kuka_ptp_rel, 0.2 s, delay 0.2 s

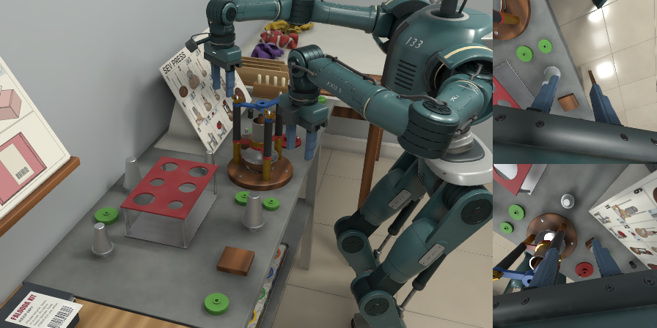R joints 97 11 -85 56 93 -99 12, 577 -71 239, 0 1 -100, 55 -84 -1, 52. L joints 101 56 -90 114 100 -96 -88, 410 235 222, 0 0 -100, -57 82 0, 50. Torso joints 384. Base. Camera 598 1271 828, -5 -85 -53, -100 6 1

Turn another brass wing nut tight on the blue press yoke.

R: PTP_REL {A1 -0.35, A2 1.34, A3 0.71, A4 5.22, A5 0.31, A6 -0.03, A7 1.83}
R: GRIP(51.8)
L: PTP_REL {A1 -0.06, A2 0.02, A3 -0.03, A4 -0.12, A5 -0.03, A6 0.04, A7 -0.15}
